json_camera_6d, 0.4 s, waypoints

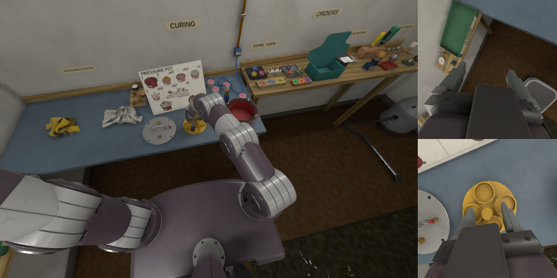R -96 -131 1019, -7 10 99, 99 -14 8, 60. L -607 159 490, -50 33 80, 79 -21 57, 94. Base. Camera 882, 0 -50 -87
{"right": {"position": [-0.096, -0.131, 1.019], "rotation": [-0.146, -0.985, 0.089, 0.987, -0.138, 0.083], "gripper": 0.060}, "left": {"position": [-0.607, 0.159, 0.490], "rotation": [-0.357, -0.921, 0.158, 0.792, -0.209, 0.574], "gripper": 0.094}, "base": [0.000, 0.000, 0.000]}

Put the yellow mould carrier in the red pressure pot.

{"right": {"position": [-0.097, -0.132, 1.023], "rotation": [-0.145, -0.986, 0.084, 0.987, -0.138, 0.085], "gripper": 0.060}, "left": {"position": [-0.606, 0.160, 0.490], "rotation": [-0.357, -0.921, 0.157, 0.792, -0.209, 0.574], "gripper": 0.094}, "base": [0.000, 0.000, 0.000]}
